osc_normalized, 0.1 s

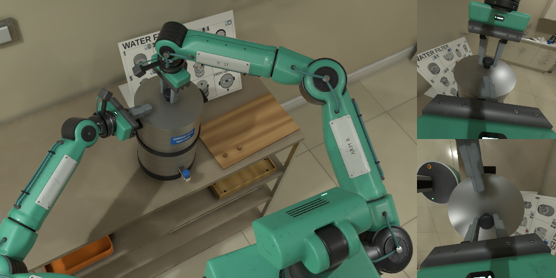R 664 62 337, 1 0 -100, 94 33 1, 32. L 637 136 330, 31 -90 -31, -94 -33 0, 0. Base. Camera -99 349 1374, 48 -27 -84, -36 -93 10

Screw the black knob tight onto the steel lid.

[0.000, 0.000, 0.000, 0.000, 0.000, 0.000, 1.00, 0.000, 0.000, 0.000, 0.000, 0.000, 0.000, 1.00, 0.000, 0.000, 0.000]
